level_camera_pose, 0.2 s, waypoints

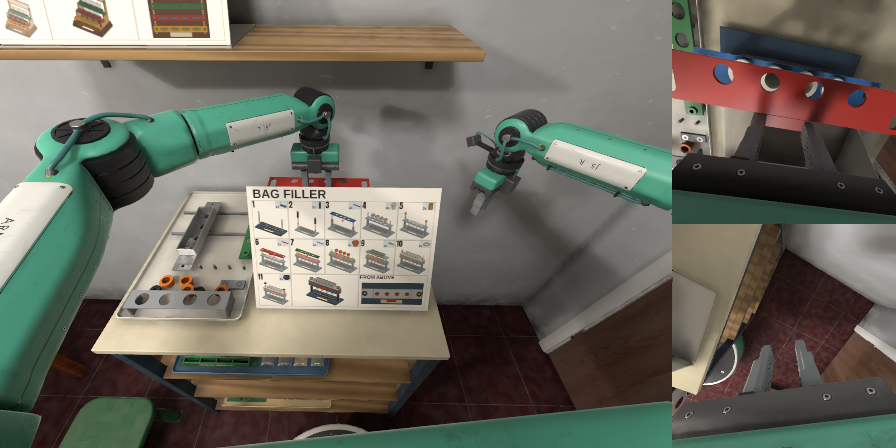R 369 470 511, 0 100 1, 80 0 60, 27. L -49 446 553, 0 100 -5, 100 0 -3, 43. Base. Camera 627, 0 72 69, 100 0 0
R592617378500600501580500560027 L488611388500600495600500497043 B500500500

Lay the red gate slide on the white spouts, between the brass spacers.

L488614388500600495600500497033
